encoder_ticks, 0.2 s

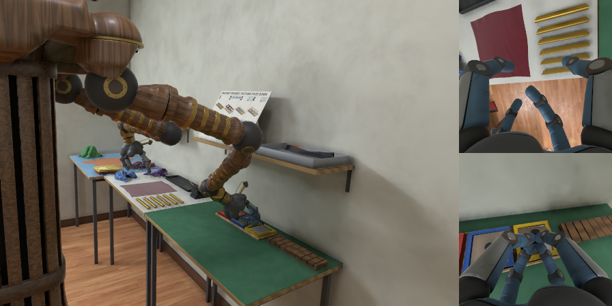R joints 13 75 -128 84 23 -79 -103, 806 -89 69, 74 -33 -58, -65 -58 -49, 4, tips 0 -12 178, 11 -1 178, -1 11 178, -12 0 178. L joints -16 67 98 115 -47 -86 19, 543 629 195, 30 17 -94, 49 -87 0, 123, tips 0 83 179, 70 0 179, 0 -60 179, 13 0 156. Torso joints 382. Base. Camera -209 -1042 627, 65 74 -17, 76 -65 5
2193,2907,588,3003,2308,1155,877,4,0,-12,178,11,-1,178,-1,11,178,-12,0,178,1866,2813,3163,3354,1515,1071,2268,123,0,83,179,70,0,179,0,-60,179,13,0,156,382,0,0,2048

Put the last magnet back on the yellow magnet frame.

2190,2909,581,3000,2307,1161,865,0,0,-1,171,-5,1,168,2,-5,168,4,-4,169,1866,2813,3163,3354,1515,1071,2268,123,0,83,179,70,0,179,0,-60,179,13,0,156,382,0,0,2048
